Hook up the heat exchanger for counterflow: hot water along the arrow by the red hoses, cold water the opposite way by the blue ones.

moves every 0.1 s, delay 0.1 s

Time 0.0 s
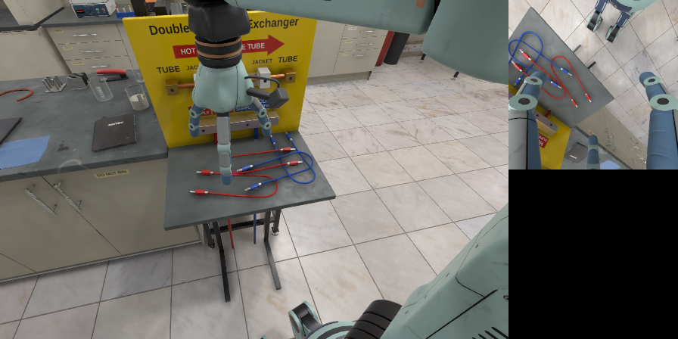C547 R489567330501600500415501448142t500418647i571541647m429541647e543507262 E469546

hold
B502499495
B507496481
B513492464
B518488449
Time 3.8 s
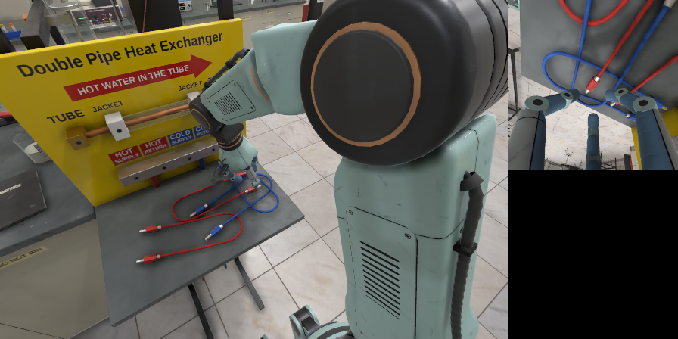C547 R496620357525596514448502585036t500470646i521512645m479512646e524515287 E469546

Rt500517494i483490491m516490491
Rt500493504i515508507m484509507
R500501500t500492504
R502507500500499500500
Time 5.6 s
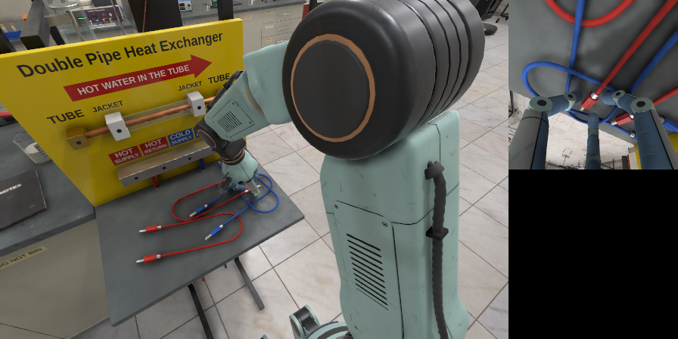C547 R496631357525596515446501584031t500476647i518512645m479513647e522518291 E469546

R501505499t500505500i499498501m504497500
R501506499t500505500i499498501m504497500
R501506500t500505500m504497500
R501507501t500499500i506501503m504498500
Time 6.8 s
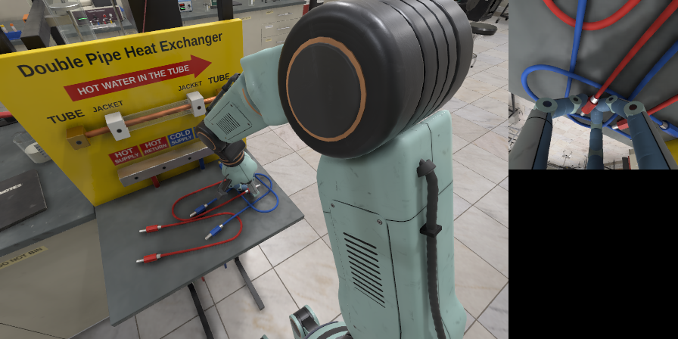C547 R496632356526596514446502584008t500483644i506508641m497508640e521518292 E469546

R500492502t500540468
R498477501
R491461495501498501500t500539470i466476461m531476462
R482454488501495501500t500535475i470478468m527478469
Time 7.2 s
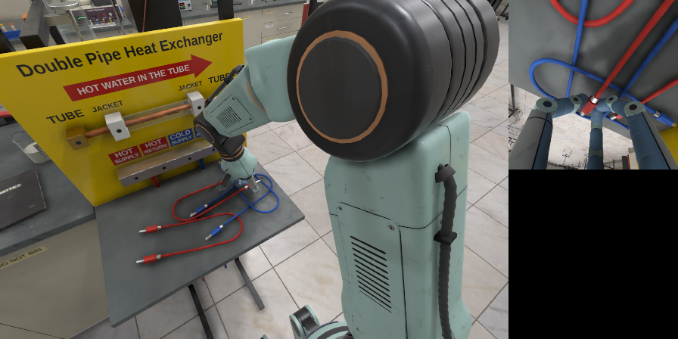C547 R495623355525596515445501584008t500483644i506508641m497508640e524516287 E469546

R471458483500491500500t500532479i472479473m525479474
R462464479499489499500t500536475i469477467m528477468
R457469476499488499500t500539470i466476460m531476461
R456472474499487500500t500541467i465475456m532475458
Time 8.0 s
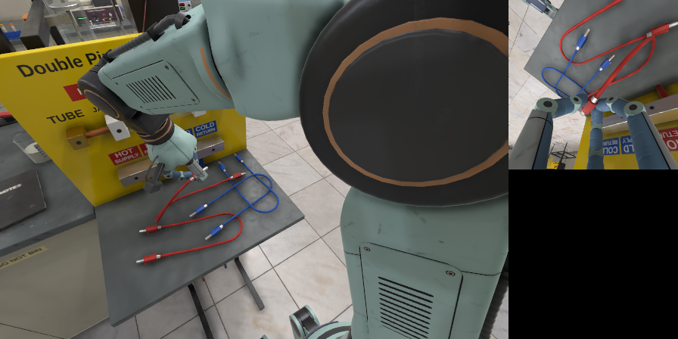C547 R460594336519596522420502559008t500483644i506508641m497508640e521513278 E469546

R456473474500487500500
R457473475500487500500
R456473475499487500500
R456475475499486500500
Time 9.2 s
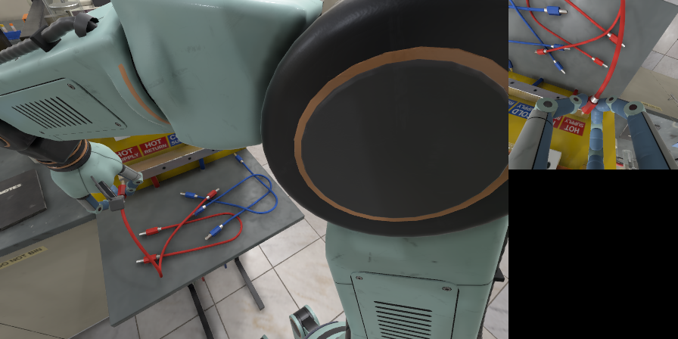C547 R433596321492596527410504458008t500483644i506508641m497508640e518514275 E469546

R501543523500477500500
R491539528501485500500
R488526525500493500500
R489513519500497500500
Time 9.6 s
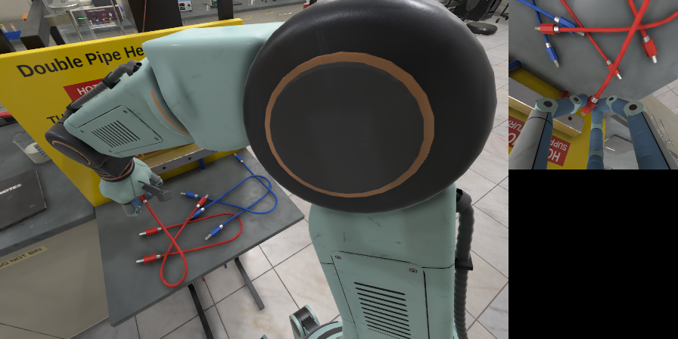C547 R432612331486596524423504437008t500483644i506508641m497508640e513517281 E469546

R493505512t500539469i466476460m531475461
R496502506t500535475i470478468m527478469
Rt500530481i474480476m523480477
R500500501
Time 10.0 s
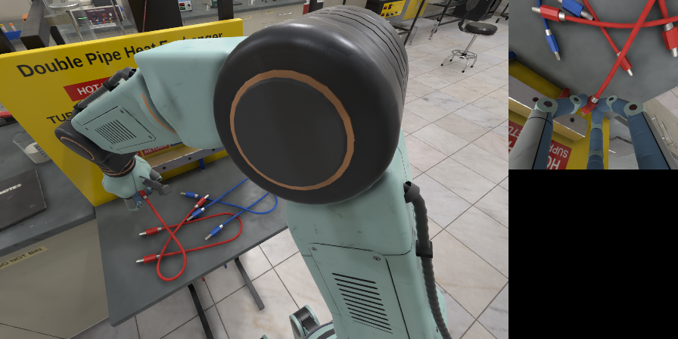C547 R429613335485596524423504436008t500483645i506509641m497508640e510519283 E469546

Rt500531480i474480475m523480476
R500500500
R499500500500501500500
R497499504499506501500
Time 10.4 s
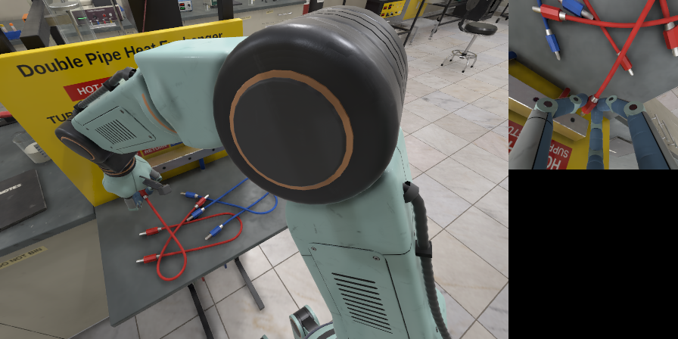C547 R429613335485596524423504436009t500483645i506508641m497508640e510519283 E469546

R495499507497510502500
R494499509496512502500
R493498509497512502500
R494499508
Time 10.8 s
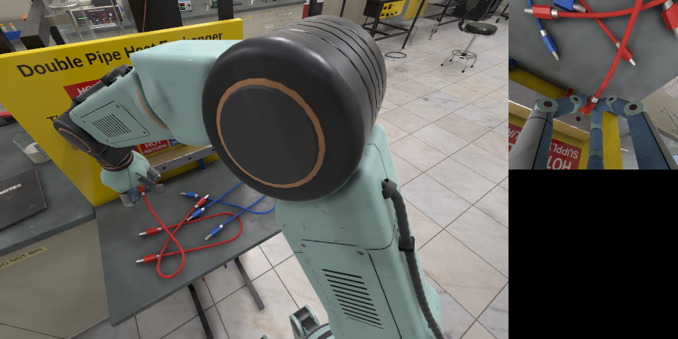C547 R427613338486596522415500448009t500483645i506508641m497508640e508521285 E469546

R495500507499502501500
R495499507
R496500507500500500500
R497500506
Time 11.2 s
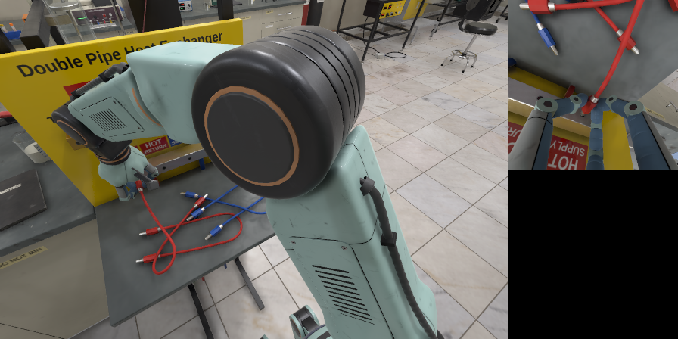C547 R424613342486597522413498451009t500483645i506508641m497508640e505523287 E469546

R498500504
R498500504t500535475i470478468m526478470
Rt500538471i467477462m529476464
Rt500541467i464475456m532475458
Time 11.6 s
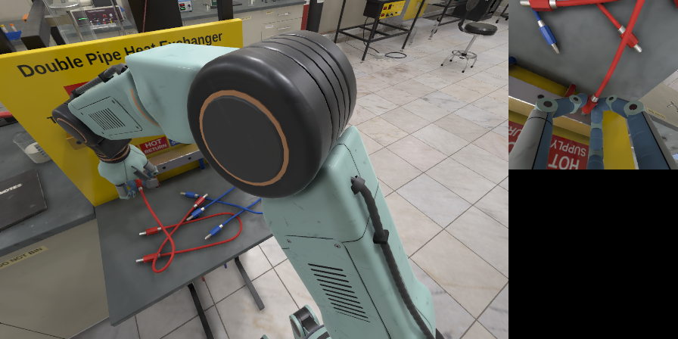C547 R424613342487597522412499452008t500483645i507508641m498508640e504524288 E469546

hold
hold
R496500505
R494500508
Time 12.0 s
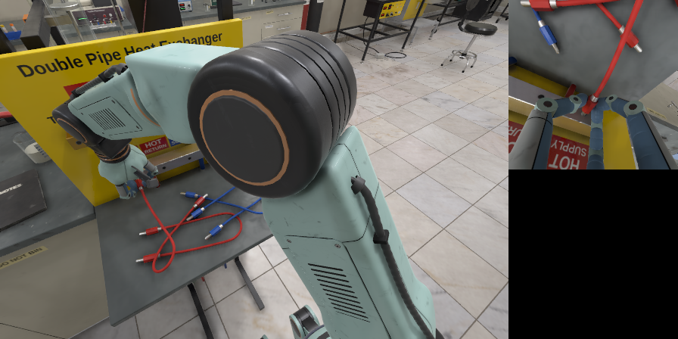C547 R424613342487597522412499452008t500483645i507508641m498508640e504524288 E469546

R493500510
R491500512
R490500513m530476459
R493501510
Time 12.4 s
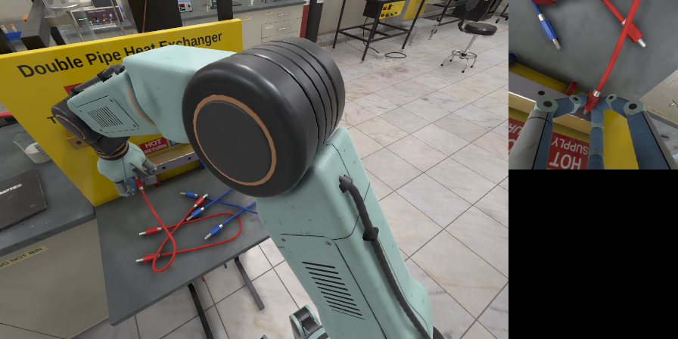C547 R422613345487597521412499452008t500482645i509506641m500507639e502525289 E469546

R495500507
hold
R497501504t500541466m527476461
R500501500m525476462
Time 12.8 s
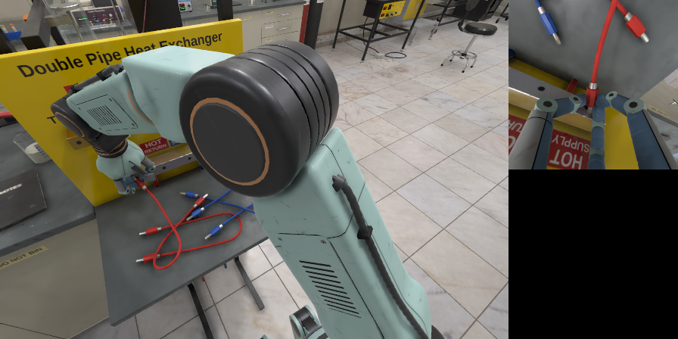C547 R422612346486597522413499451010t500482645i512504642m503508638e502526290 E469546

R502502497
R503502497
Rt500540469i461480459m524476466
R501499499t500536474i464482466m521478472
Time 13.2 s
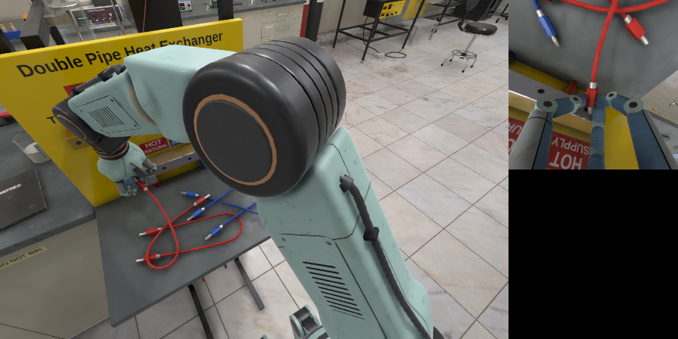C547 R423613345486597522413499451009t500482645i511505642m502508639e503525289 E469546

Rt500531480i468485474m517481479
hold
hold
Rt500520489i479489485m513488488
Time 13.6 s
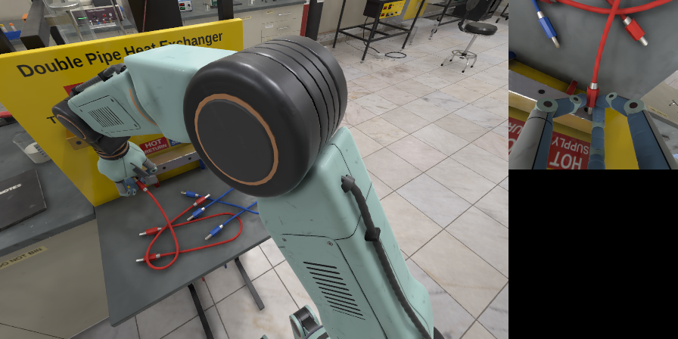C547 R423613344486597522413499451009t500483645i511506642m501509639e503525289 E469546

R500500499t500503498i496497498m503498498
Rt500498500i501500500m499501500
Rt500497500i501500499m498501500
hold
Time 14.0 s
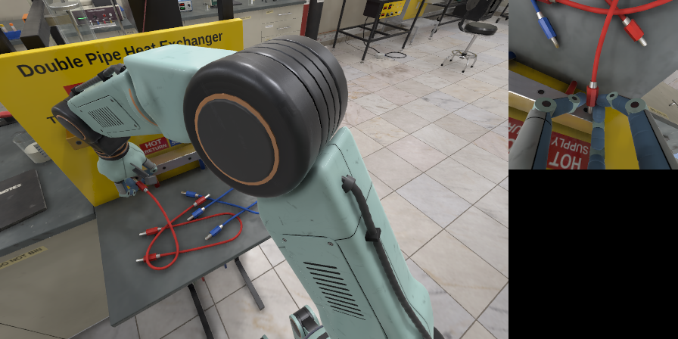C547 R423613344486597522413499451014t500479645i513507644m500510639e503525288 E469546

hold
R501500498500499499500
R502501495500495498500i499500500
R502501492499492498500t500501500
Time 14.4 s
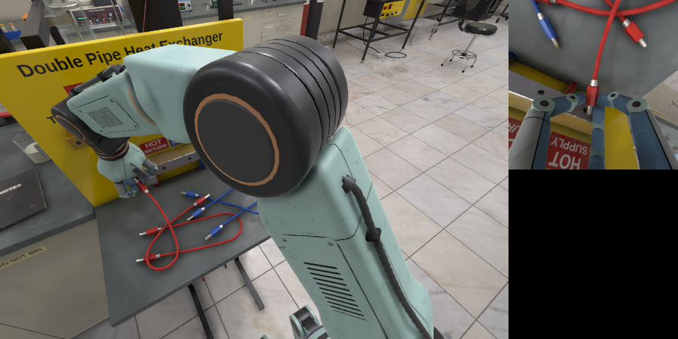C547 R423613343487597522414500449015t500479645i513507643m499510639e503524288 E469546

R503501490499491497500
R503501491499493497500t500501499
Rt500501499
R501500499500499500500i499499499
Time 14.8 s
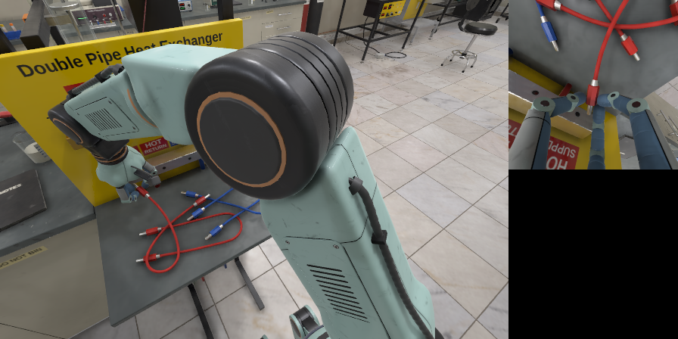C547 R424613340488597519419502441015t500479645i513507643m499510639e504524287 E469546

hold
R500500500t500501500
Ri499499499
hold
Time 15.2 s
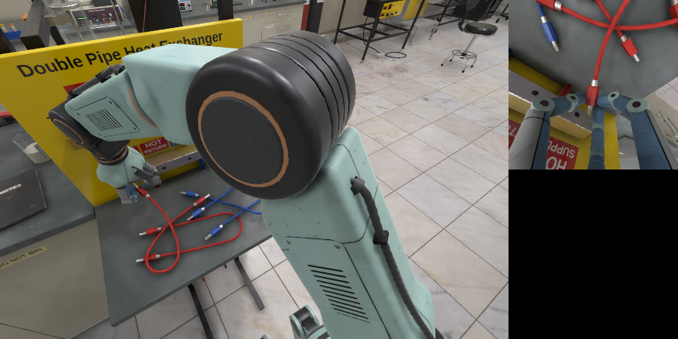C547 R424613340488597519420502440015t500479645i513507643m499510639e504524287 E469546

hold
Rt500497501i506503503m492499504
Rt500499501i504502503m488497506
Rt500503500i499500501m493495504
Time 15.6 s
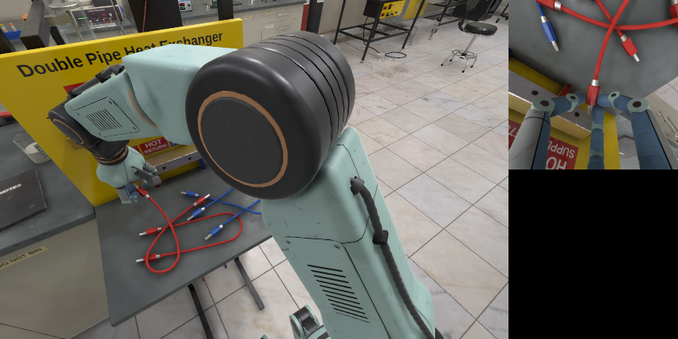C547 R424613340488597519420502440019t500478646i517509645m493509643e504524287 E469546

Rt500506498i493497498m501495500
Rt500499501i501501502m496501503
Rt500502501i500500502
Rt500501502i500500503
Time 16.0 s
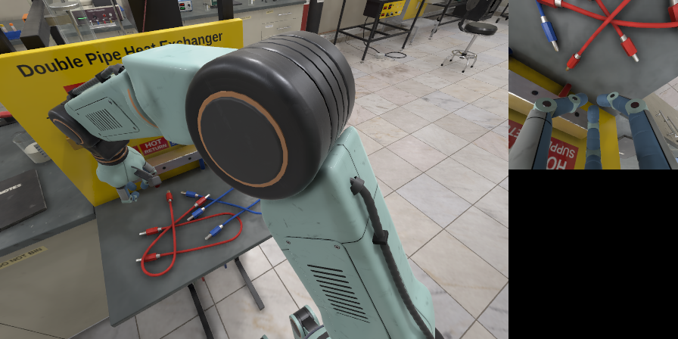C547 R424613340488597519420502440018t500480646i515509646m488507646e504524287 E469546

Rt500504501i498499501m498501501
Rt500501500i498499499m502499499
Rt500502500i499500500m500500499
hold
R501502500m499500500
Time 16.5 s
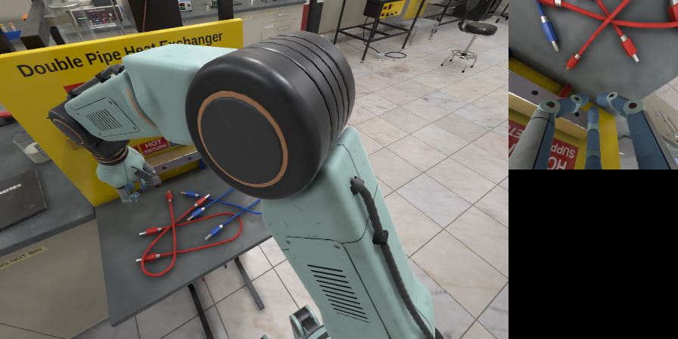C547 R424613340488597519420502440015t500484647i513508647m488507646e504524287 E469546

R504505499
R506509498
R507512497
R509515496
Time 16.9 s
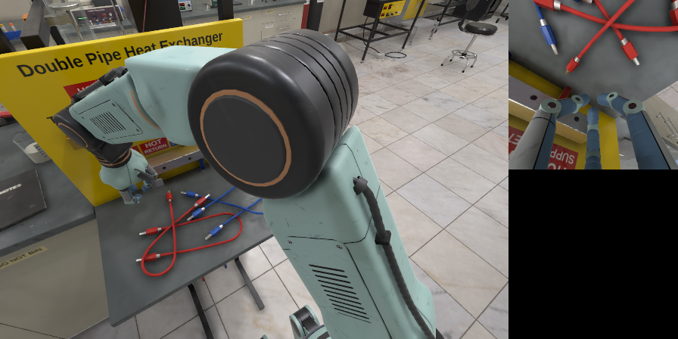C547 R426616339488597519420502440015t500485647i513508647m487507646e505523287 E469546

R509518496
R508521497
R505522498
R502520499
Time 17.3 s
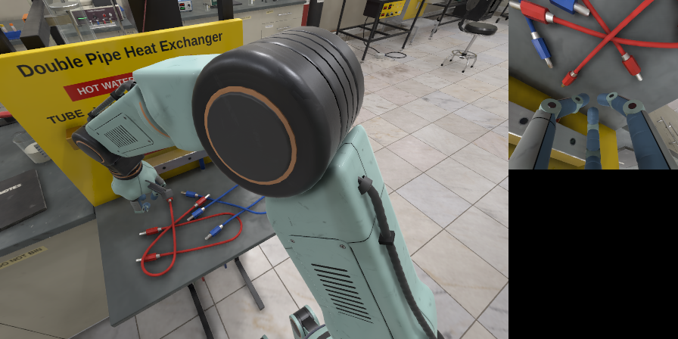C547 R430624338488597519420502440015t500485647i513508647m487507646e504523288 E469546

R500517500
R500513500
R501510500
R500506500
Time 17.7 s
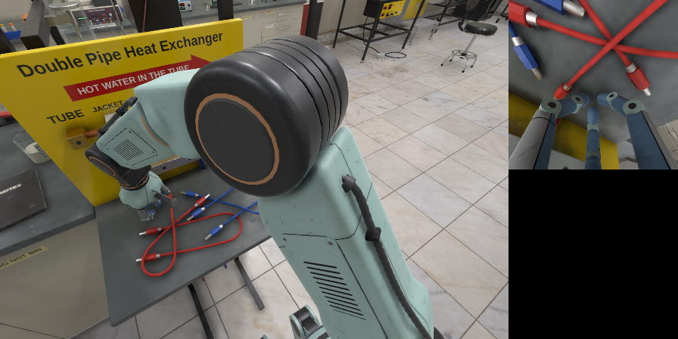C547 R430631338488597519420502440015t500485647i513508647m487507646e503525289 E469546

R500503500i502500500
hold
Ri504501502
Rt500497500i507502502m498502500
R500492500t500486500i517508502m490506500
